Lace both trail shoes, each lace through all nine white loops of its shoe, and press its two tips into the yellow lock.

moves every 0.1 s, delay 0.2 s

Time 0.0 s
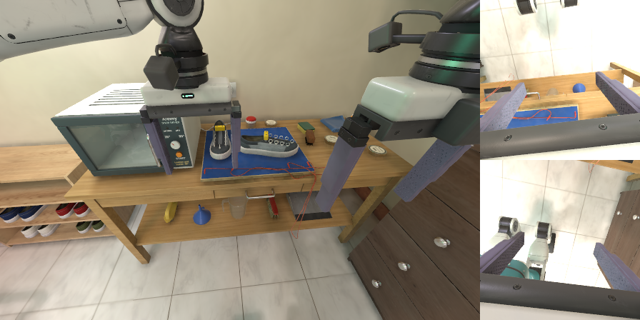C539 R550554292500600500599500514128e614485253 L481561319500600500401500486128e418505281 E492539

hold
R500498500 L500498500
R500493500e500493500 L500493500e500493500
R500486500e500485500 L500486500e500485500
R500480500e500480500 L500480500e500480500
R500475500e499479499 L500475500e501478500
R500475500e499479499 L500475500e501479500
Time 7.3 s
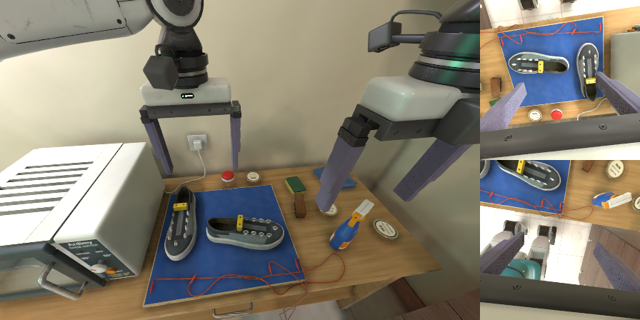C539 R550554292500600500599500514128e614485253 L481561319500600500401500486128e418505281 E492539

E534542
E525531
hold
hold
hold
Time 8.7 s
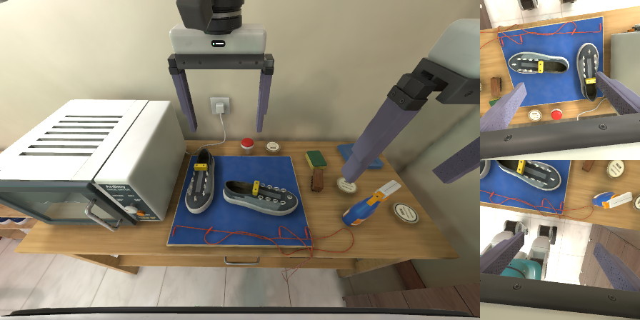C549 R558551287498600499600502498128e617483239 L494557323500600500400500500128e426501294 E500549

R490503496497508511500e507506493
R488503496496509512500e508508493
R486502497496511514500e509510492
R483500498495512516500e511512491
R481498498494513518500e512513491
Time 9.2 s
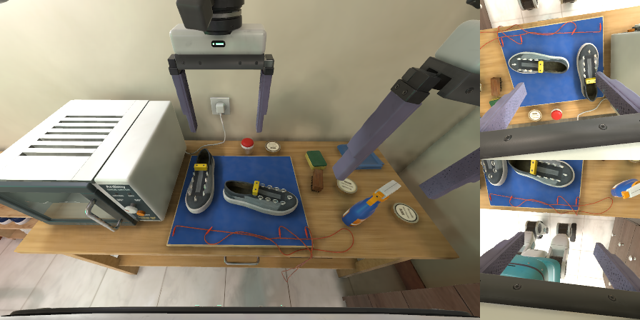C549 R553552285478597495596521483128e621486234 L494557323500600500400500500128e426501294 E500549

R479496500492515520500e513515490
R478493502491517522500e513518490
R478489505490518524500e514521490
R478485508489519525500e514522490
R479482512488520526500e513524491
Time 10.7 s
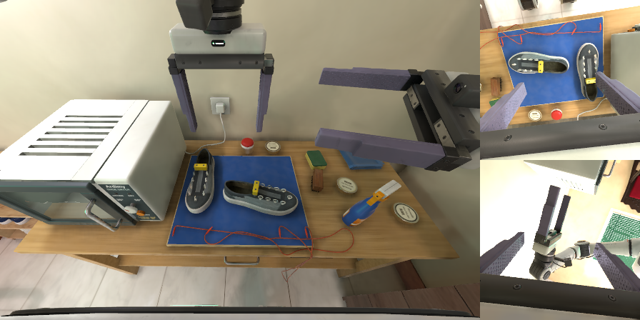C549 R531532311406498535465499406128e639530228 L494557323500600500400500500128e426501294 E500549

R501515539462513524500e498529520
R499514536464510521500e496522523
R497512533467508517500
R495511529469507515500
R492511524470507514500
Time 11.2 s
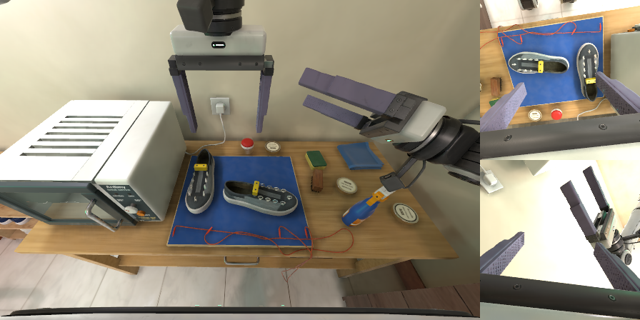C549 R532539332421493560464425445128e638543239 L494557323500600500400500500128e426501294 E500549

R489514520471506512500
R487516516471505509500e492498527
R485517511472505507500e492491527
R485519507473506505500e490490527
R486521503473506503500e491487525
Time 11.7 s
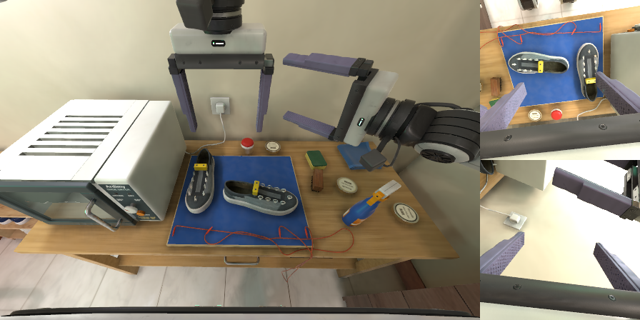C549 R525547343427514567482402500128e633544254 L494557323500600500400500500128e426501294 E500549

R488521500474507501500e489483525
R491521498476508499500e489480523
R495521496478509497500e489477520 Le500499500
R500520494480510496500e488476517
R504518493481511494500e489475515
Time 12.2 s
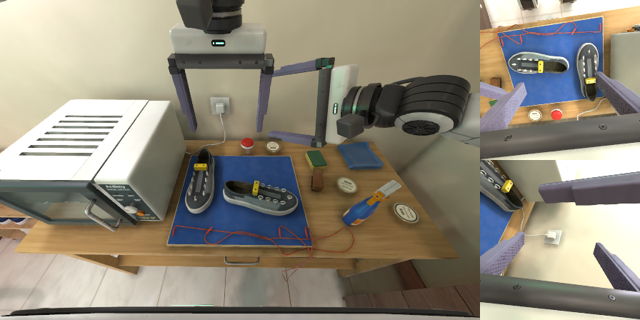C549 R519557344434541563488411545128e629537265 L494557323500600500400500500128e426501294 E500549

R508517493483511493500e488475513
R512515493485512493500e489473509
R516512492487513492500e489474507
R518509493489513492500e489474505
R519507493490513492500e489476504
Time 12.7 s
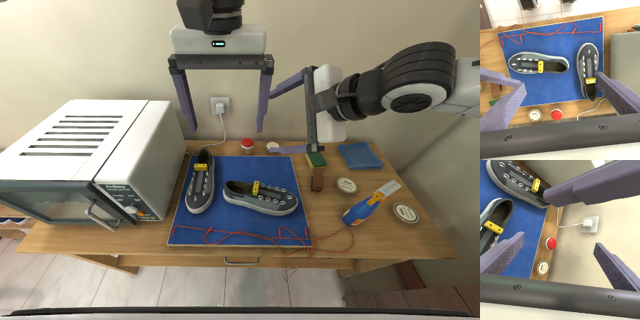C549 R522567341453568557493434574128e623523273 L494557323500600500400500500128e426501294 E500549

R521505494491513492500e489478503
R521503494493513492500e490479502
R520501494495512492500e492480500
R519500495496511493500e493483499
R518499496496510494500e493485499
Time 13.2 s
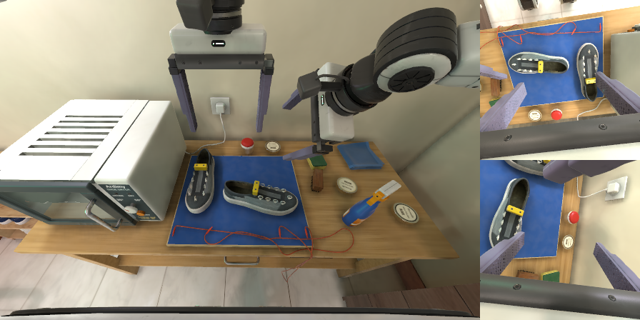C549 R534571337481584551507449586128e616508274 L494557323500600500400500500128e426501294 E500549

R516498496497508495500e494487498
R512497496498507496500e495489498
R510498497499506497500e496492499
R507499498499504497500e497494500
R504499499e498497500
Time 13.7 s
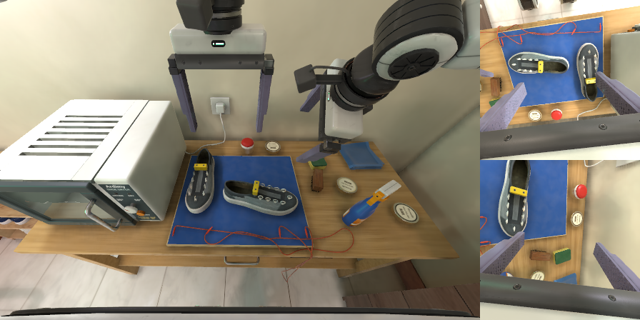C549 R543570334497587548516453586128e614502273 L494557323500600500400500500128e426501294 E500549

Re499498499
hold
hold
hold
L500500501
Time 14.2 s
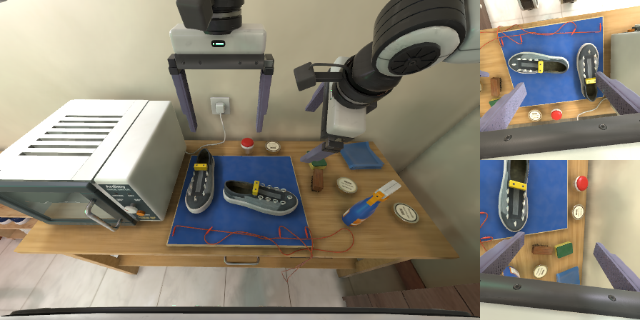C549 R544569334500588548517453586128e613501273 L494557323500600500400500500128e426501294 E500549

L501501505502501499500
L503502510504503498500
L504502515506504497500
L505502520509505496500
L506502525512507496500
L508501530514509495500e493501499
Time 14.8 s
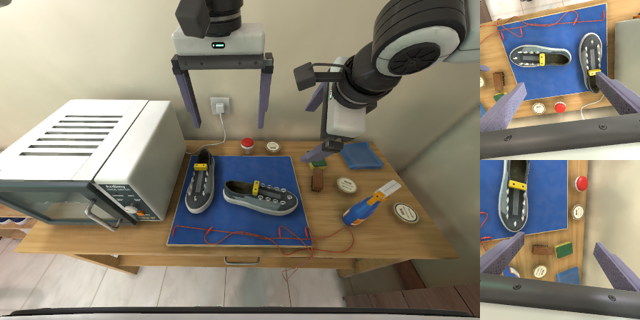C549 R544569334500588548517453586128e613501273 L496558330505599509400504506128e424502294 E500549

L510499534516511495500e492501498
L511495538519513495500e490504499
L512491540522515495500e488505499
L513486541525517496500e487505498
L515481540527520497500e487506498
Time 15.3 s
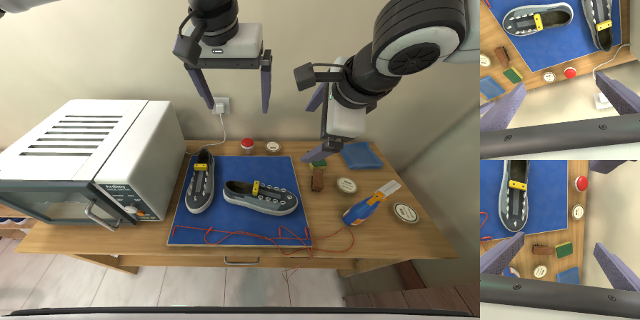C549 R544569334500588548517453586128e613501273 L501557347517592535404507528128e421504294 E500549

L518475536529522499500e486506498
L519469531532523501500e487506498
L521465524534525502500e485507497
L524462514536528504500e484508496
L526460503539529506500e483509496
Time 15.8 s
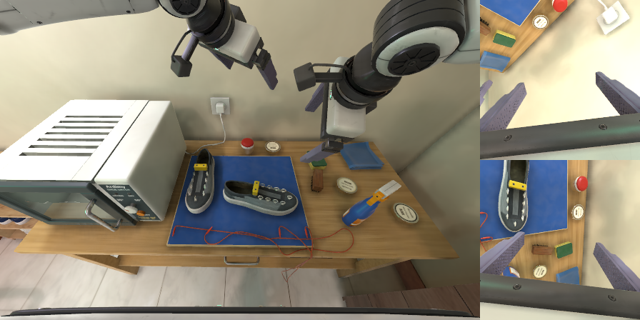C549 R544569334500588548517453586128e613501273 L510544367541562567424483563128e414507293 E500549

L528460489541530508500
L530462474543531511500
L531467462546532514500
L526481466548530518500
L513509495545523522500
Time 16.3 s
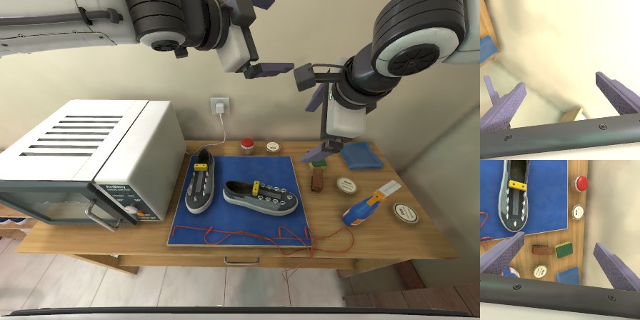C549 R544570334500588548517453586128e613501273 L525523361575519564471422556128e406511291 E500549

L498537523542518526500
L492548519544519531500
L496541492548523533500
L500531470550527533500
L499530463550529531500
